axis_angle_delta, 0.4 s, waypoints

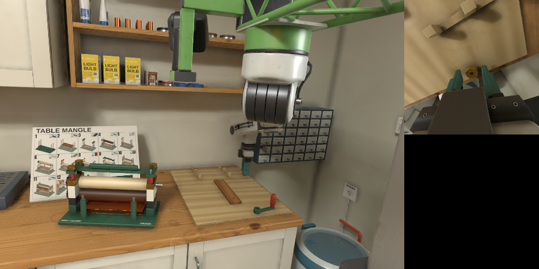R 956 -253 934, 0 0 -100, 97 -22 0, 42. Base. Camera -210 300 1423, 94 -25 -23, -24 -97 6

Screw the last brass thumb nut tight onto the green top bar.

position: 0.0 0.0 -1.0; rotation: -0.78 -0.62 -0.07 0.1
base: 0.0 0.0 0.0
